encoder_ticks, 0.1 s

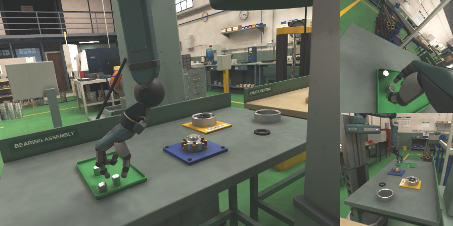R joints -66 82 101 -40 0, 235 440 36, 0 0 -100, 40 92 0, 17, tips 15 24 124, 15 69 125, 6 43 74. Torso joints 969. Base. Camera -348 425 318, 94 -24 -23, -27 -96 -9
1292,2986,3193,1592,2046,17,15,24,124,15,69,125,6,43,74,969,0,0,2048

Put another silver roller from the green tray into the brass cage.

1291,2994,3185,1592,2046,12,15,27,124,15,65,125,6,44,75,969,0,0,2048
